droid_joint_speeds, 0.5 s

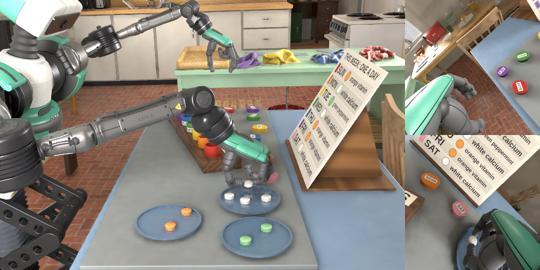R joints 103 61 -80 96 72 -63 28, 642 -267 23, 0 0 -100, 98 18 0, 6, tips 18 31 106, 18 61 108, 6 43 70, -10 40 62, -21 39 56. L joints 130 76 -95 91 90 -72 10, 591 423 134, -1 0 -100, -100 9 1, 47, tips 15 -16 125, 24 -78 125, 6 -78 126, -10 -40 66, -22 -39 60. Torso joints 128. Base. Camera 593 -1100 434, -5 94 -33, 100 4 -3

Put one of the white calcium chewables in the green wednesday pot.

[0.18, -0.24, 0.03, 0.25, -0.04, -0.38, 0.45, 1.00, 0.000, 0.000, 0.000, 0.002, 0.000, 0.001, 0.000, 0.002, -0.008, 0.000, 0.001, -0.005, -0.001, 0.002, -0.003, -0.01, 0.00, -0.01, 0.00, 0.00, 0.01, 0.00, 0.51, 0.000, 0.000, 0.000, 0.000, 0.000, 0.000, 0.000, 0.000, 0.000, 0.000, 0.000, 0.000, 0.000, 0.000, 0.000, 0.003, 0.000, 0.000, 0.000]
